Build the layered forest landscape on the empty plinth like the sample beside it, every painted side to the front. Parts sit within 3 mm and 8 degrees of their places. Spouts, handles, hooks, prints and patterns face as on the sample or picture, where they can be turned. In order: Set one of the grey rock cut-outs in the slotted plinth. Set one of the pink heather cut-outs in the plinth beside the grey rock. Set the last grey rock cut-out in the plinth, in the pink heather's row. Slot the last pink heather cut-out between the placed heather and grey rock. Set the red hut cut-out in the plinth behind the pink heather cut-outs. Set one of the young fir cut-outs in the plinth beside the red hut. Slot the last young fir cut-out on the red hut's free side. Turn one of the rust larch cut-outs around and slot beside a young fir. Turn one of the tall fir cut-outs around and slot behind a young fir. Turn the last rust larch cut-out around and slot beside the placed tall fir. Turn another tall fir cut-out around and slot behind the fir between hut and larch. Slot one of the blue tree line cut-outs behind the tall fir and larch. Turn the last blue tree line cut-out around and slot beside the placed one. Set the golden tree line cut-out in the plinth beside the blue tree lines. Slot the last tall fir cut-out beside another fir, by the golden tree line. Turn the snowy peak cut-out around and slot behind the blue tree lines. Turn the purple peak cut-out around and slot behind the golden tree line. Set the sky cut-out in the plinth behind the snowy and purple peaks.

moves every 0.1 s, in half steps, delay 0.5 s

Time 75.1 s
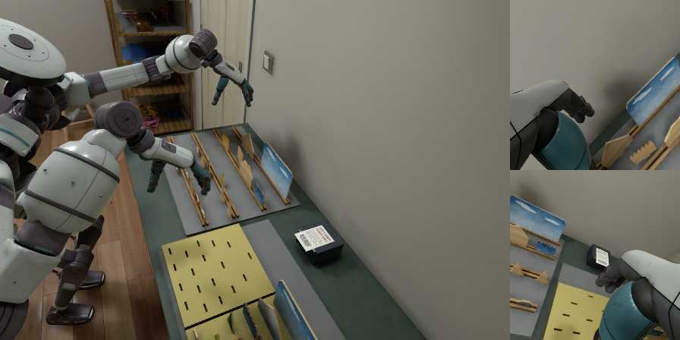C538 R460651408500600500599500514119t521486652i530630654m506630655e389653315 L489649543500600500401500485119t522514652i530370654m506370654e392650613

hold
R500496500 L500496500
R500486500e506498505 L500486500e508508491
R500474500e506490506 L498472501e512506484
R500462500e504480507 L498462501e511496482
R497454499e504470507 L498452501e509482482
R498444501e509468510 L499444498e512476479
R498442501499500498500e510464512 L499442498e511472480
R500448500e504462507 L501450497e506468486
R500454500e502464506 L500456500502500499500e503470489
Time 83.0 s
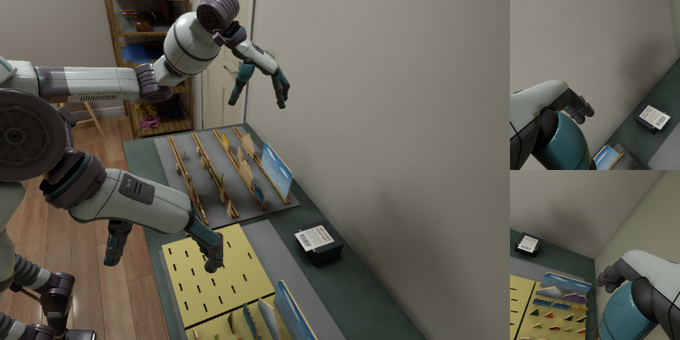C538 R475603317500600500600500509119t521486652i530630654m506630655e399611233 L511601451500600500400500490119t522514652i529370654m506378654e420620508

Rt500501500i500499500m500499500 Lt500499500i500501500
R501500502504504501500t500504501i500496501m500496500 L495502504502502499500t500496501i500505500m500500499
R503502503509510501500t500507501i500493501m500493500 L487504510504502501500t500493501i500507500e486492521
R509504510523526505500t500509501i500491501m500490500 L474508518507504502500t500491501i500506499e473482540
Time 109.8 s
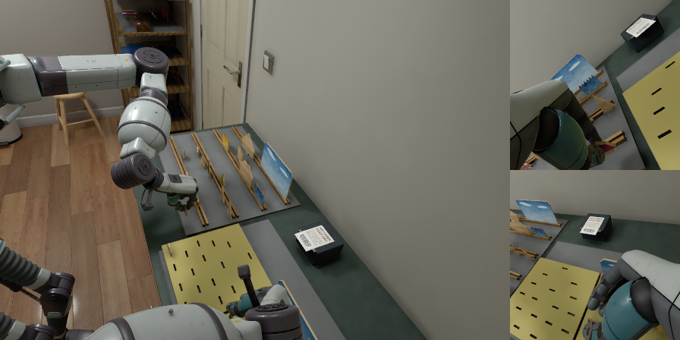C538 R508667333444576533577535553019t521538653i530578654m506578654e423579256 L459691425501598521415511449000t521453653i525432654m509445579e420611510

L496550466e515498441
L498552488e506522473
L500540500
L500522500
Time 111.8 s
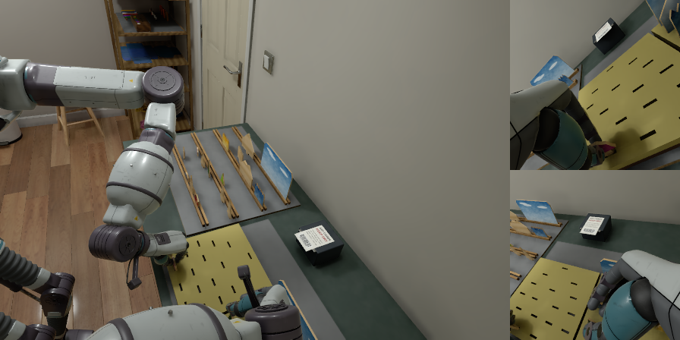C538 R508667333444576533578534553019t521538653i530578654m506578654e423579255 L457706387497597525419512443000t521453653i525432654m509445579e442605460

hold
hold
hold
Lt501496499i501504499
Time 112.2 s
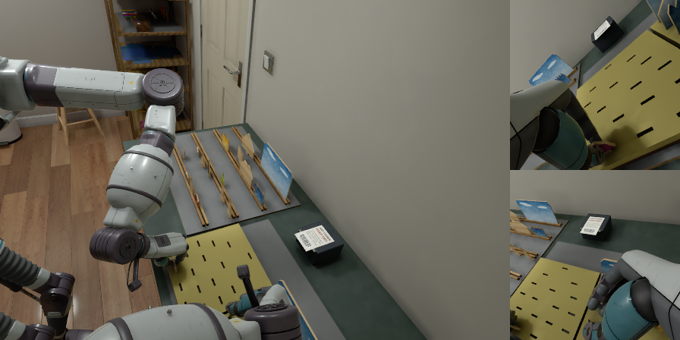C538 R508667333444576533578534553019t521538653i530578654m506578654e423579255 L457709387497597525419512443000t521453653i525432654m509445579e442607459

Lt499500500i500501500
Lt500501500i500499500
hold
Lt501501500i500499500
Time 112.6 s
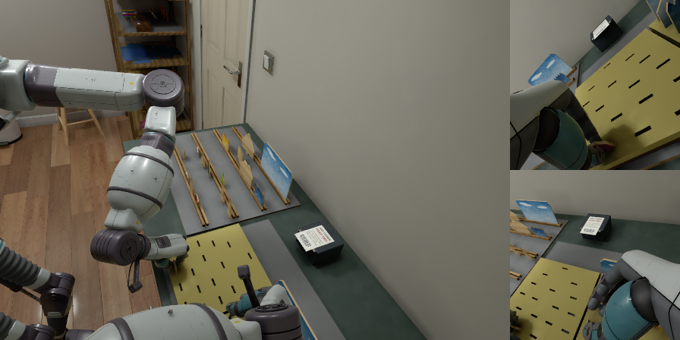C538 R508667333444576533578534553019t521538653i530578654m506578654e423579256 L457709387497597525419512443000t521453653i525433654m509445579e442607459

Li500499500
Lt500505500i499494500m500500501
Lt500507500i499492500m500500502
Lm500501509
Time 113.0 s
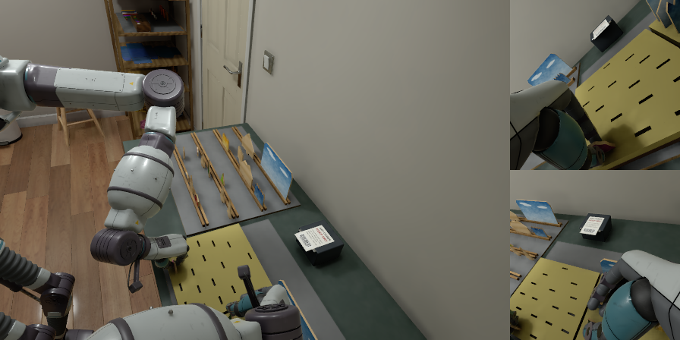C538 R508667333444576533577534553019t521538653i530578654m506578654e423579256 L457709387497597525419512443000t520454653i525431655m509445579e442607459

Lm500501506
Lt501501500i500498500m500503506
Lm500502505
L500498500
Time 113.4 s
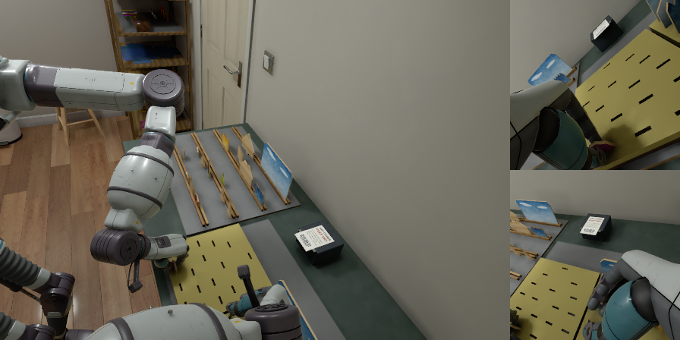C538 R508667333444576533578534553019t521538653i530578654m506578654e423579256 L457709387497597525419512443000t521456653i524429655m509445579e442607459

L500492500
L501472502m500499502
L501446504
L503426518m500499502e494450529
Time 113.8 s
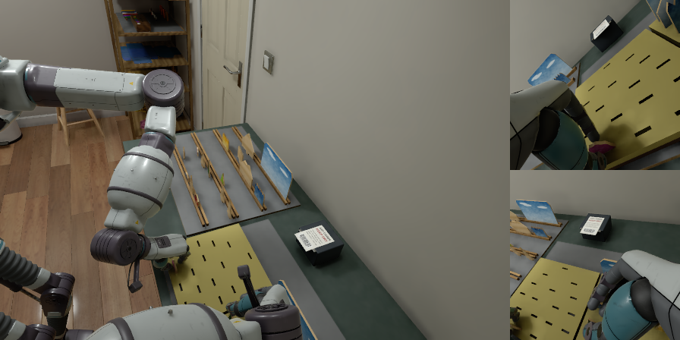C538 R508667333444576533578534553019t521538653i530578654m506578654e423579256 L457709387497597525419512443007t521462653i524422655m509446586e442607459

L505422542m499499501e488436550
L507434575e480422569
L509458610500500500500e467430602
L511480637e454450621
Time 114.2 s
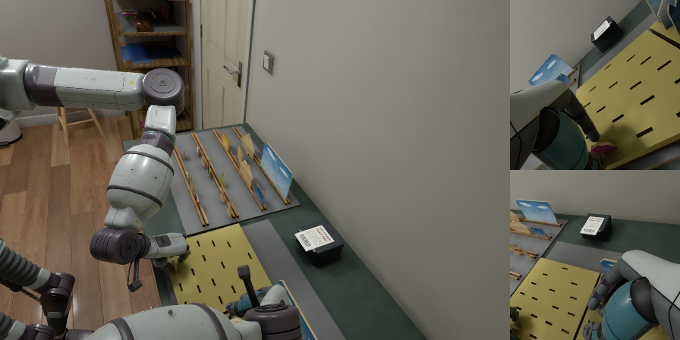C538 R508667333444576533577534553019t521538653i530578654m506578654e423579256 L457707387497597525419512443007t521462653i524422655m509448591e442606460

L509494650498502501500e440468636
L505498651e429474642
L498500649497502499500e419478636
L493498647e410482633
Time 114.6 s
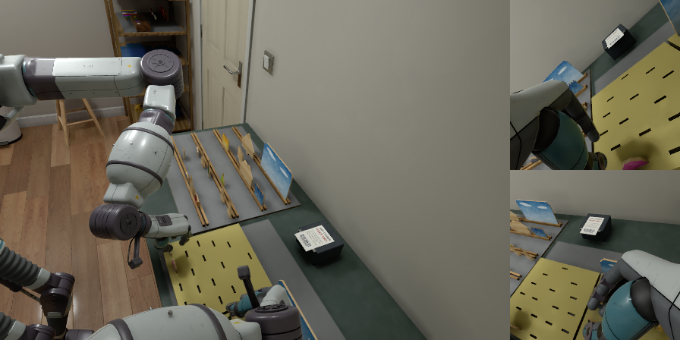C538 R508667333444576533578534553019t521538653i530578654m506578654e423579256 L458693395497597525419512443007t521462653i524422655m508446592e440594469

L488498644e403484625
L483502641500500500500e395492619
L481500640499502498500e383494614
L476498639e371496611
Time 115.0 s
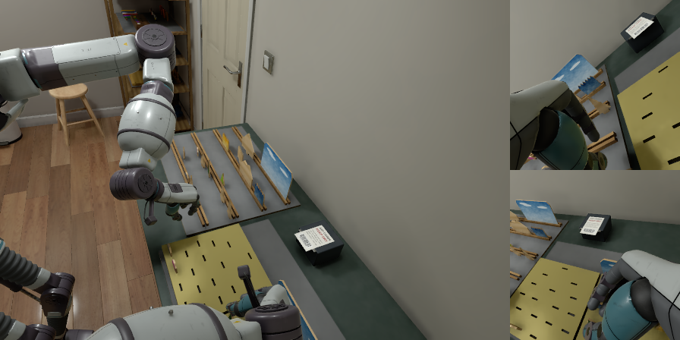C538 R508667333444576533578534553019t521538653i530578654m506578654e423579256 L460690424497597524418512444007t521462653i524422655m508446592e428586496

L469502635497502499500e365506599
L467508628e356534595
L467518615e350566591
L467538596e371586570
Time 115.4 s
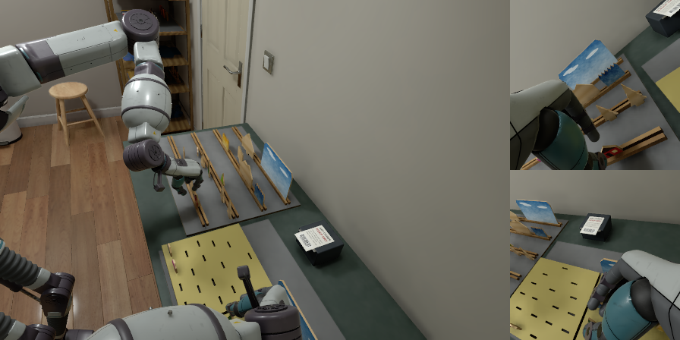C538 R508667333444576533578534553019t521538653i530578654m506578654e423579255 L458690453498597523418511445007t521462653i524422655m508446592e409583522

L476552570499500498500e405578544
L488550542e446558521
L495538516e476538510
L501518504e492522502
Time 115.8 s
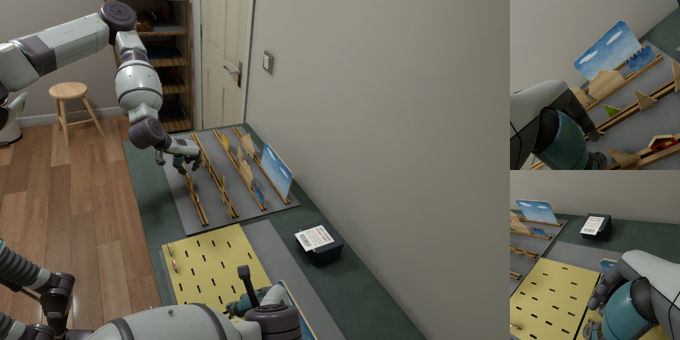C538 R508666333444576533578534553019t521538653i530578654m506578654e423578256 L453690480500598521417512446007t521462653i524422655m508446592e381584543

Le500508500
hold
hold
hold
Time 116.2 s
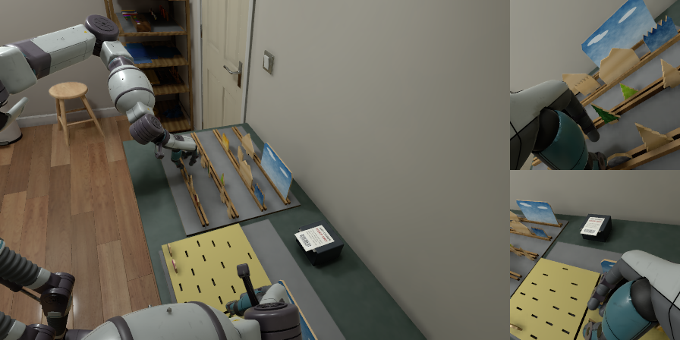C538 R508667333444576533578534553019t521538653i530578654m506578654e423579255 L447699496500598521417511446007t521462653i524422655m508446592e361600553

L499514498e500514500
L499528496500502500500e500526500
L499540498e504528499
L500540500e511522495
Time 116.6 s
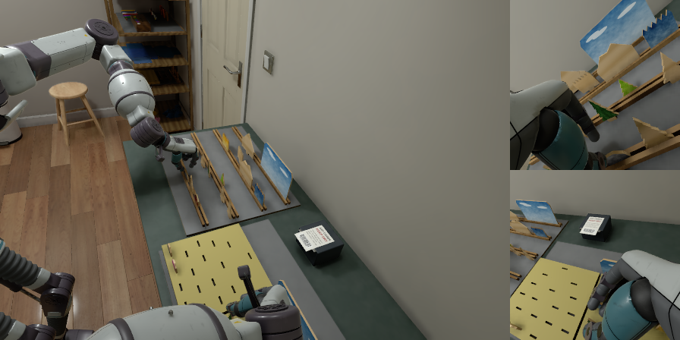C538 R508667333444576533578534553019t521538653i530578654m506578654e423579256 L448702496500598521417512446007t521462653i524422655m508446592e360602553

L502530499e511508496
L498524501e508506498
hold
hold
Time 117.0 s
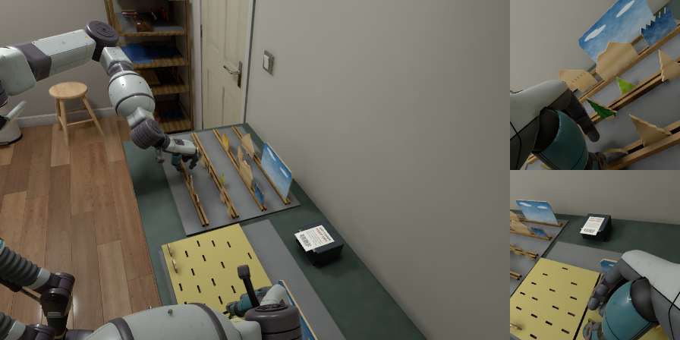C538 R508667333444576533578534553019t521538653i530578654m506578654e423579256 L447704496500598521417512446007t521462653i524422655m508446592e360605553

hold
L500500500
hold
Lt500497500i500503500
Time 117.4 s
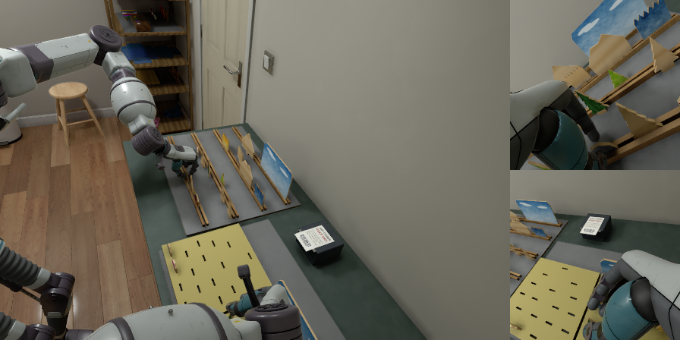C538 R508667333444576533578534553019t521538653i530578654m506578654e423579256 L447711496500598521416512446007t521462653i524422655m508446592e362607552

Lt500496500i500504500
Lt500496500i500504500
Lt500496500i500505500
Lt500496500i501505500
Li501505500
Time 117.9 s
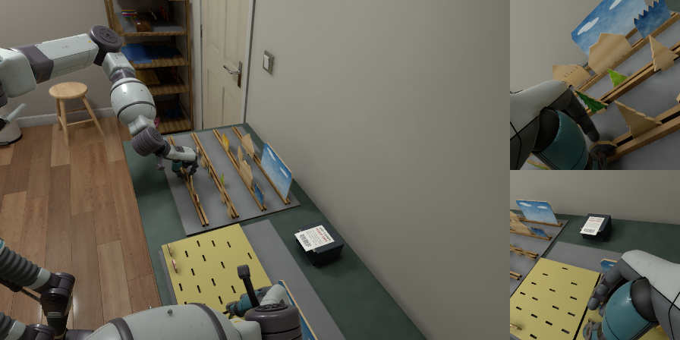C538 R508667333444576533578534553019t521538653i530578654m506578654e423579255 L447711496500598521416512446007t521462653i524422655m508446592e362608552

Lt500496500i501505500
Lt499496500i500505500
Lt500501500i500503500
Lt500498499i500504498
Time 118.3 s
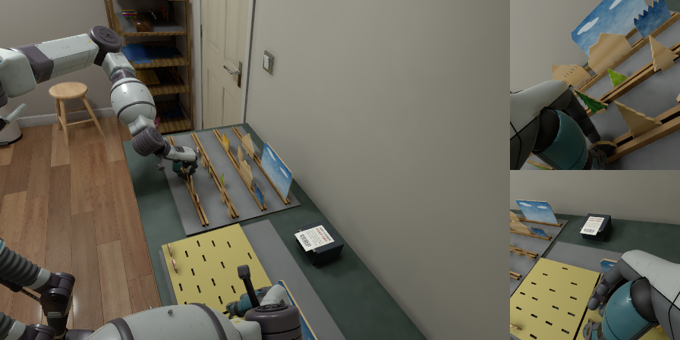C538 R508667333444576533578534553019t521538653i530578654m506578654e423579255 L447711496500598521416512446001t522457653i524426655m508446592e362608552

Lt501493498i501507497m501500497
Lt501490497i501508497m501500496
L500496500m500500496
L500490500t501491497m500500496
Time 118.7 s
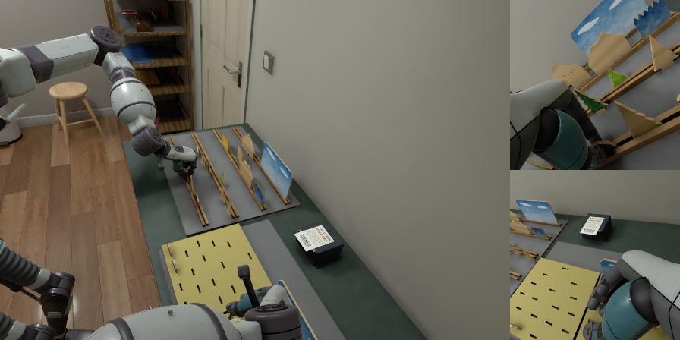C538 R508667333444576533578534553019t521538653i530578654m506578654e423579255 L447711496500598521416512446000t522454653i525431656m508446592e362608552

L501472497i501509497m500500496
L502448493m500500496
L506424479
L512410458m500500496e519470494
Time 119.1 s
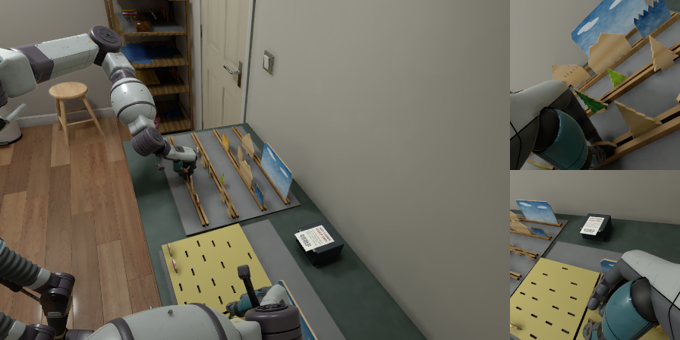C538 R508667333444576533577534553019t521538653i530578654m506578654e423579255 L447711496500598521416512446000t521454653i525433655m509446590e362608552

L520406429e555466481
L528406401m500500497e591464463
L531422379m500499498e621466445
L534442368501498502500e639472429
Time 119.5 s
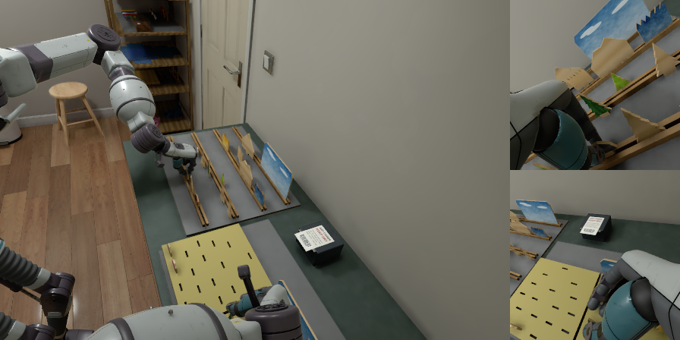C538 R508667333444576533577534553019t521538653i530578654m506578654e423579255 L447706495500598521416512446000t521453653i525433655m509446585e360606553

L532468362m500498498e645484415
L532486362e641496401
L530498361e634502393
L529500363e622506388
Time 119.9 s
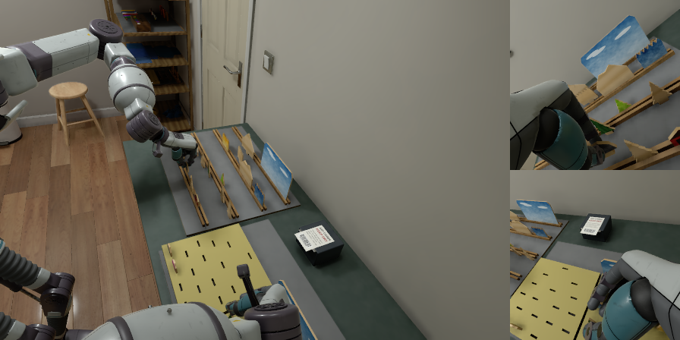C538 R508666333444576533578534553019t521538653i530578654m506578654e423579256 L451687483501598521417512446000t521453653i525433655m509446581e369600550

L526500362e612508383
L525498360e606482369
L524500361e596464359
L524498361500500500500e585446350
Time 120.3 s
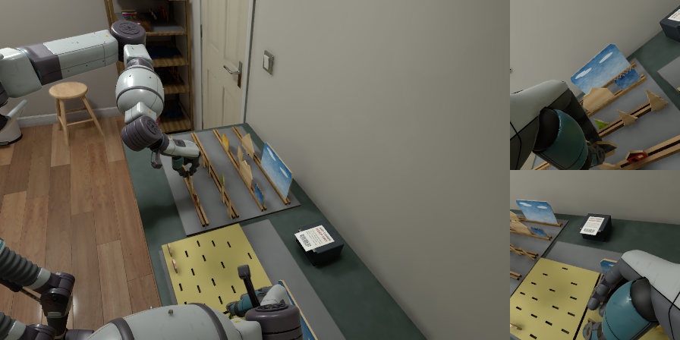C538 R508667333444576533577535553019t521538653i530578654m506578654e423579256 L457679456500598521417512446000t521453653i525433655m509444579e397596534

L521500359e573438343
L520500357500498500500e561450347
L519498358e547456343
L517502359e536476355
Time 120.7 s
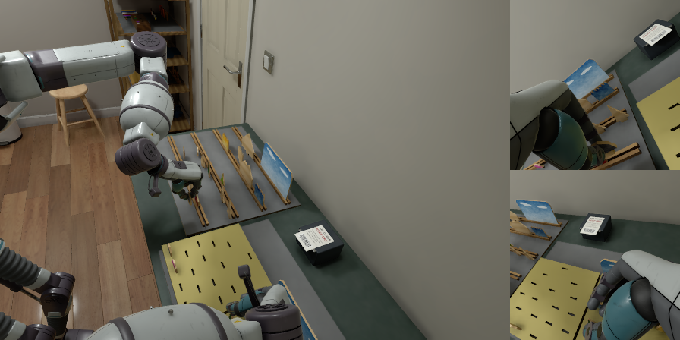C538 R508667333444576533577535553019t521538653i530578654m506578654e423579256 L463679428500598521417511445000t521453653i525433655m509444578e420596510

L516508363e528504361
L513528366e523536371
L512550383e517556392
L509572407e512600423
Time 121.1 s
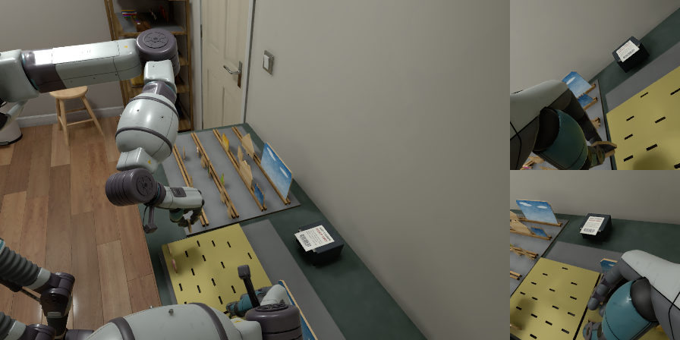C538 R508667333444576533577535553019t521538653i530578654m506578654e423579256 L467679399499598522417512445000t521453653i525433655m509444578e436585478

L505586442497500499500e507634462
L502586472e500640494
L502568493e494606506
L501542502e494560508
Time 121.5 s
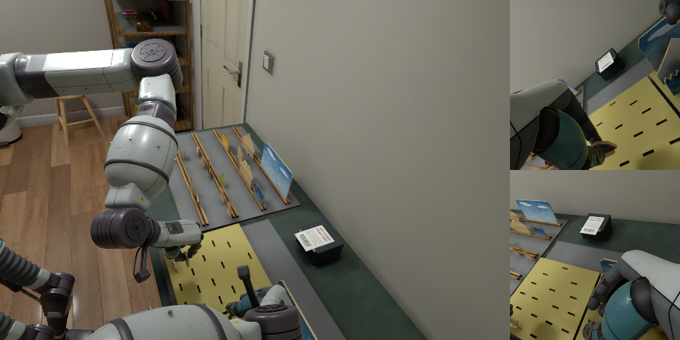C538 R508667333444576533577535553019t521538653i530578654m506578654e423579256 L470682371499598522418512444000t521453653i525433655m509444578e442586449

L501518502
hold
hold
L501500502
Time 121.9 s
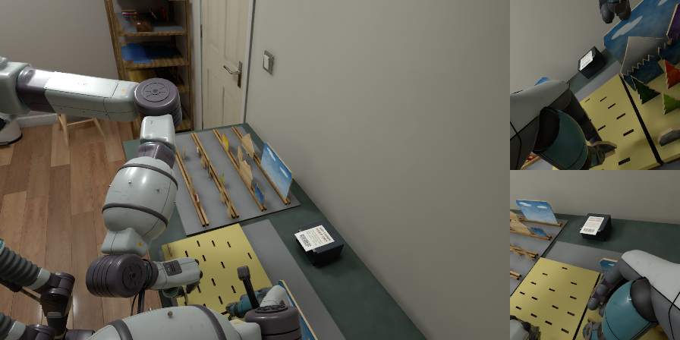C538 R508667333444576533578534553019t521538653i530578654m506578654e423579255 L471697357499598522418511444000t521453653i525433655m509444578e444608438

hold
hold
hold
L501508502
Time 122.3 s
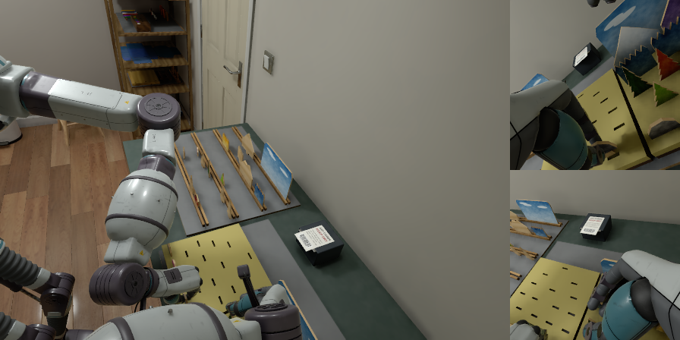C538 R508667333444576533577534553019t521538653i530578654m506578654e423579256 L471703357499598521418512444000t521453653i525433655m509444578e443616438

L499514504499498498500
L499516504
L500512500
L500512500
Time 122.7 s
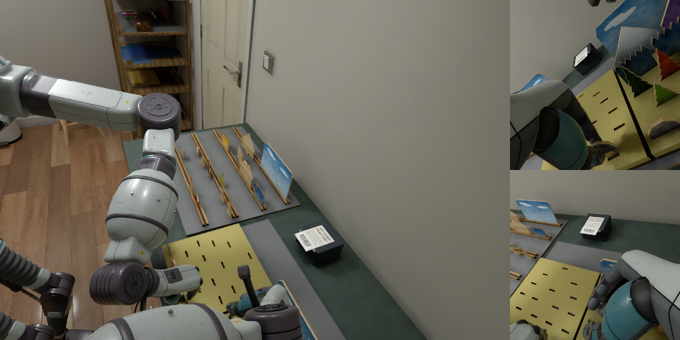C538 R508667333444576533578534553019t521538653i530578654m506578654e423579256 L471703357499598521418512444000t521453653i525433655m509444578e443616439

L500512500e496522501
L500516500
L500518500
L500514500
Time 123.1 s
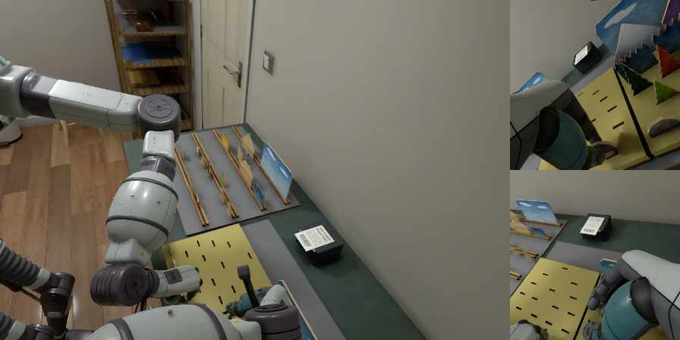C538 R508667333444576533578534553019t521538653i530578654m506578654e423579256 L471705357500598521418512443000t521453653i525433655m509444578e443617439

hold
hold
hold
Lt501496499i501504499
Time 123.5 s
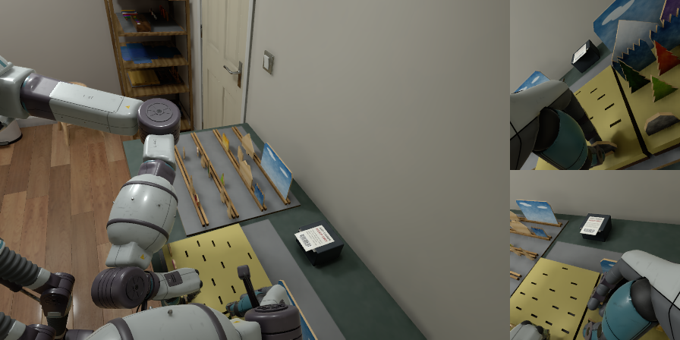C538 R508667333444576533578534553019t521538653i530578654m506578654e423579256 L471707357500598521418512443000t521453653i525433655m509444578e442621439

Lt500501500i500501500
Li500499500
Lt500501500
Li500499500
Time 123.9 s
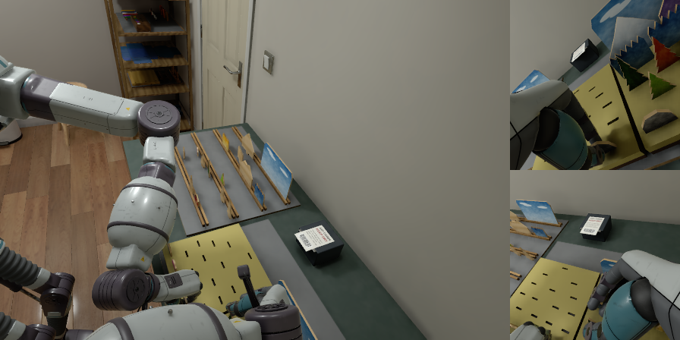C538 R508667333444576533578534553019t521538653i530578654m506578654e423579256 L471709357500598521418512443000t521453653i525433655m509444578e442622439

Lt500501500i500499500
Lt500505500i499495500m500500501
Lt501509500i499491499m500499504
Lt501507500i499492500m500501506
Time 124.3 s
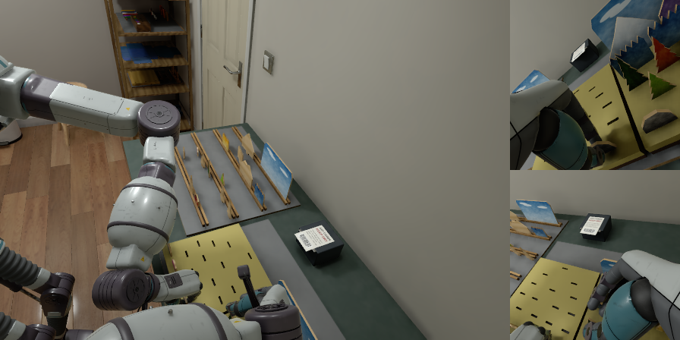C538 R508667333444576533578534553019t521538653i530578654m506578654e423579256 L471709357500598521418512444000t521454653i525432655m509444578e442622439

Lt500503500m500502509
Lm500501505
hold
L500496500m500500503
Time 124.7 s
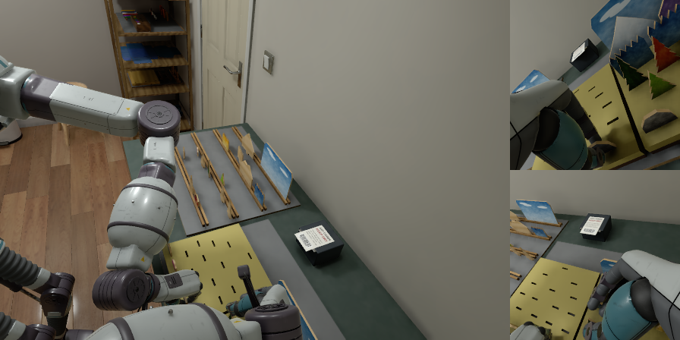C538 R508667333444576533577534553019t521538653i530578654m506578654e423579256 L471709357500598521418512444000t521456653i524430655m509444578e442622439

L500488500m500500503
L501470502
L499444504m500500503e507460508
L499424517500502500500e509418516
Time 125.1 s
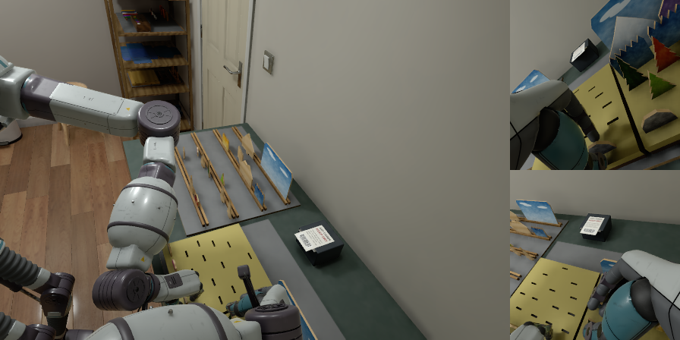C538 R508667333444576533578534553019t521538653i530578654m506578654e423579256 L471709357500598521418512444009t521463653i523422655m509445587e442622439

L495412539e507412542
L494422573500502500500e498442582
L487448607498504501500e489470621
L487470632498506501500e480474643
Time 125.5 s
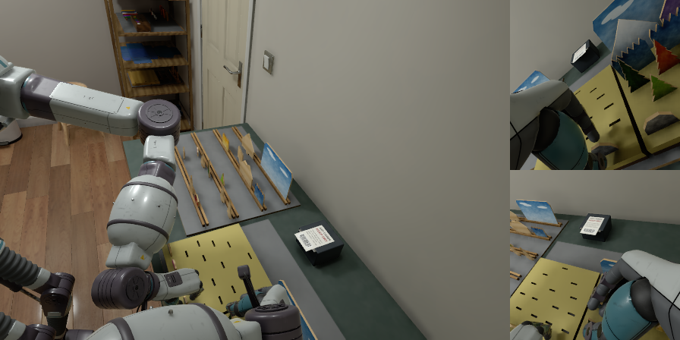C538 R508667333444576533578534553019t521538653i530578654m506578654e423579256 L471706357500598521418512444009t521462653i523422655m509445590e442621439

L487486645498506501500e469474648
L483498648498504501500e459478649
L483500648497504499500e446478649
L483502646498506501500e435478648
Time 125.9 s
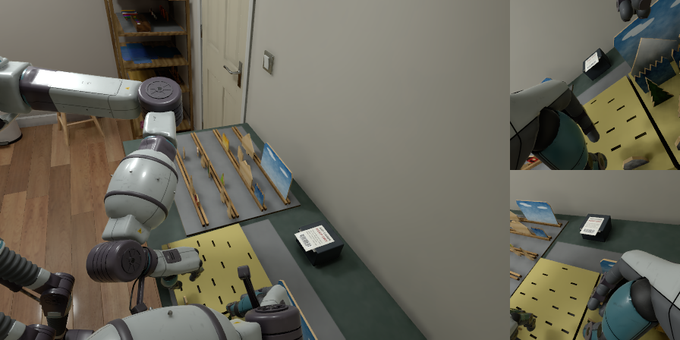C538 R508667332444576533578534553019t521538653i530578654m506578654e423579256 L470690365501598521418513445008t521462653i523422655m509445592e443607448

L485498647498506501500e422476646
L483502648498506501500e411480643
L485500647497504499500e398482643
L483500648496504499500e385486634
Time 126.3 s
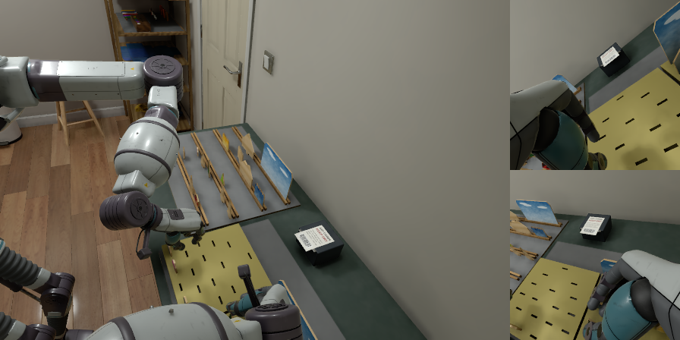C538 R508667333444576533578534553019t521538653i530578654m506578654e423579256 L468686393503598518416512448008t521462653i523422655m509445592e438602478

L483500648496506499500e370488628
L485498647497506499500e360490621
L483500646497506499500e352498609
L483500648497506499500e344502597
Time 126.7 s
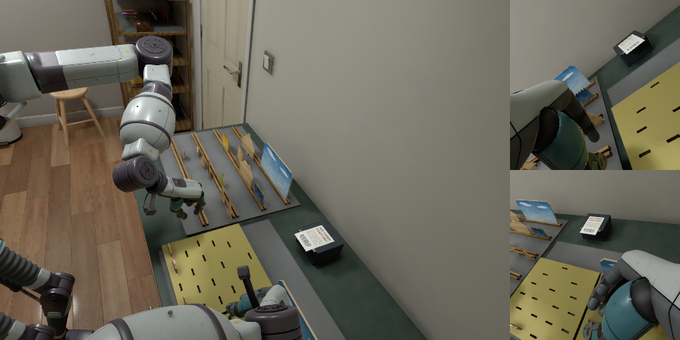C538 R508667333444576533578534553019t521538653i530578654m506578654e423579256 L465686422504599516413511451008t521462653i523422655m509445592e422597507

L483500648497506499500e338510584
L485498647497506499500e335516570
L483500646496506499500e337522555
L483500648496506499500e343524541
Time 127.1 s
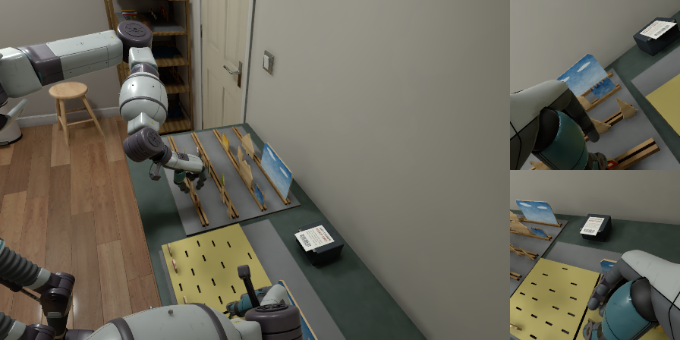C538 R508667333444576533578534553019t521538653i530578654m506578654e423579255 L461686452505599514411511455008t521462653i523422655m509445592e397595534

L483502648496504499500e352526529
L485500647497504499500e364526520
L485502645497506499500
L485514641497506499500
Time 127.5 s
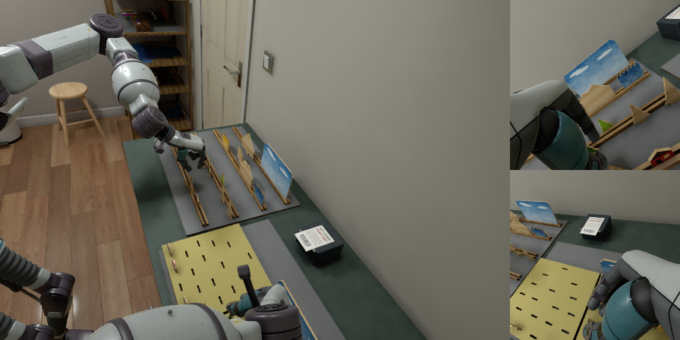C538 R508667333444576533578534553019t521538653i530578654m506578654e423579255 L458687482506599512410510458008t521462653i523422655m509445592e364596552

L485534633497506499500
L488554610497504499500
L492566580
L496560547499502498500
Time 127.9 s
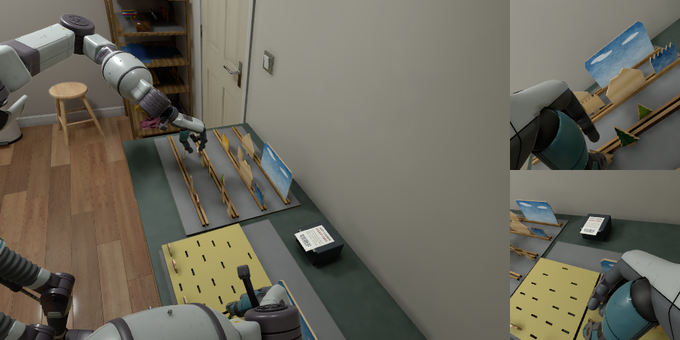C538 R508667333444576533578534553019t521538653i530578654m506578654e423579255 L455687511506599509408509462008t521462653i523422655m509445592e334601558

L498540521
L500520506
hold
hold
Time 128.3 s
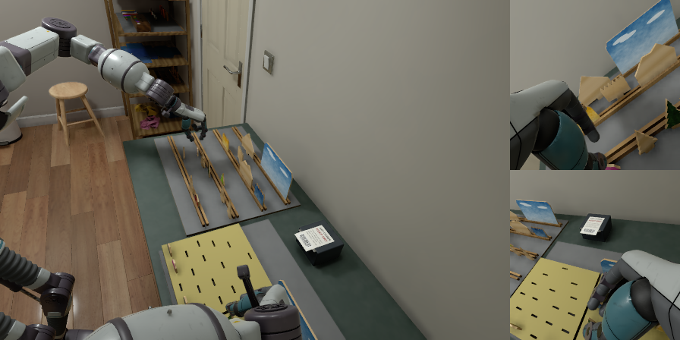C538 R508667333444576533578534553019t521538653i530578654m506578654e423579255 L452693538507600506407509465008t521462653i523422655m509445592e318605559

hold
hold
L501514496
L502528493
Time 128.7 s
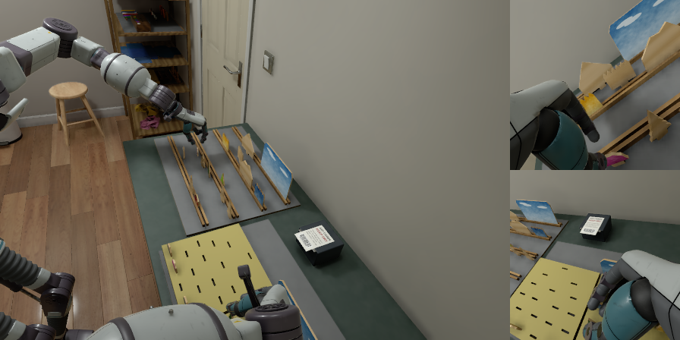C538 R508667333444576533578534553019t521538653i530578654m506578654e423579256 L452702544508600506406509466008t521462653i523422655m509445592e319606559

L501540496
L501538497
L500532500
L500522500
L500512500
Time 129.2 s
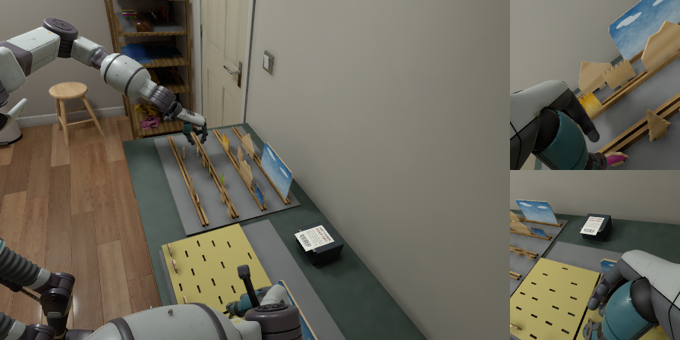C538 R508667333444576533578534553019t521538653i530578654m506578654e423579256 L452702544508600506406509466008t521462653i523422655m509445592e319606559

hold
hold
hold
Lt500497500i500504500
